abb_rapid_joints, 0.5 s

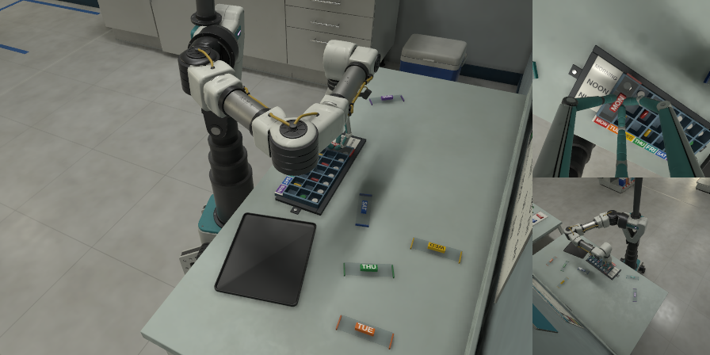R joints 92 44 -84 121 -91 95 -2, 400 -103 886, 1 -1 -100, -21 -98 1, 12, tips 0 -17 198, 5 7 198, -10 7 198. Torso joints 282. Base. Camera 502 -1172 1744, -22 70 -68, 97 24 -7
MoveAbsJ [91.8,44.5,-84.4,120.8,-91.3,94.7,-1.7], vmax, fine, tool0;
g_MoveTo 12.0;
Set_thumb [0.0,-16.5,198.2];
Set_index [4.8,7.3,198.3];
Set_middle [-9.8,6.8,198.0];
Set_torso [282.5];
Set_base [0.0,0.0,0.0];

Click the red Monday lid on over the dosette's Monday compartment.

MoveAbsJ [93.9,47.3,-82.5,120.9,-88.3,97.0,-4.3], vmax, fine, tool0;
g_MoveTo 22.2;
Set_thumb [0.0,-20.5,198.4];
Set_index [10.8,10.5,198.4];
Set_middle [-14.8,9.8,198.0];
